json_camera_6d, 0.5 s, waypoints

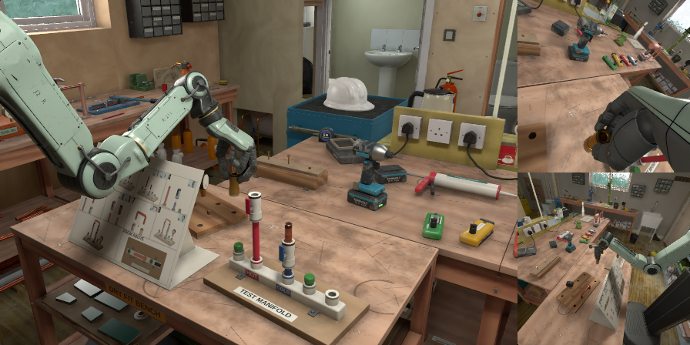R -65 7 1235, -9 92 38, 99 11 -4, 18, tips 19 35 148, 31 73 150, 8 73 149, -14 52 67. Base. Camera 1516, -2 -93 -37
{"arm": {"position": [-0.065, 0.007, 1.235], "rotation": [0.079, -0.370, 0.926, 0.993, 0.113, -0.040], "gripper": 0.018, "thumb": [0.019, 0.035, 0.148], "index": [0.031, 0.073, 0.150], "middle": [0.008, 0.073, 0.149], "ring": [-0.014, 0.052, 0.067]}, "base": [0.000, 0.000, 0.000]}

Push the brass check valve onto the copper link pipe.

{"arm": {"position": [0.021, 0.007, 1.068], "rotation": [-0.068, -0.366, 0.928, 0.994, 0.055, 0.094], "gripper": 0.003, "thumb": [0.022, 0.057, 0.142], "index": [0.029, 0.061, 0.146], "middle": [0.008, 0.064, 0.145], "ring": [-0.014, 0.052, 0.067]}, "base": [0.000, 0.000, 0.000]}
